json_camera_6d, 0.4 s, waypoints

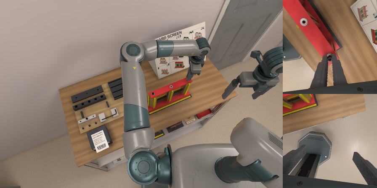R 456 9 778, 3 47 88, 100 0 -3, 128. L 289 -101 1021, 2 46 89, 4 -89 46, 12. Base. Camera 1084, -3 -46 -89
{"right": {"position": [0.456, 0.009, 0.778], "rotation": [0.010, -0.884, 0.467, 1.000, -0.003, -0.027], "gripper": 0.128}, "left": {"position": [0.289, -0.101, 1.021], "rotation": [-0.999, -0.028, 0.042, 0.044, -0.885, 0.463], "gripper": 0.012}, "base": [0.000, 0.000, 0.000]}

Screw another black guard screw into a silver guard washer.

{"right": {"position": [0.456, 0.009, 0.778], "rotation": [0.011, -0.884, 0.467, 1.000, -0.001, -0.025], "gripper": 0.128}, "left": {"position": [0.290, -0.098, 1.026], "rotation": [-0.940, -0.291, 0.178, 0.340, -0.840, 0.422], "gripper": 0.000}, "base": [0.000, 0.000, -0.001]}
